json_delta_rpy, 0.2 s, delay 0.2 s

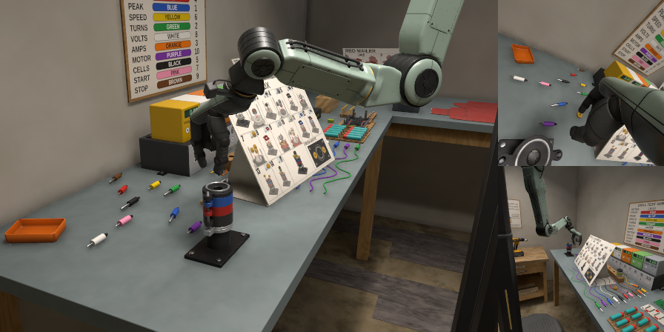R 534 214 145, 0 2 -100, 83 -56 -1, 20, tips 20 29 149, 20 83 150, 8 52 89, -13 48 80. Base. Camera 226 1009 443, 26 -91 -34, -96 -28 1

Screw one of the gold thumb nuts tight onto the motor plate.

{"arm": {"position": {"x": 3.6, "y": -6.6, "z": -4.4}, "rotation": {"roll": -0.1, "pitch": 0.1, "yaw": 1.0}}}
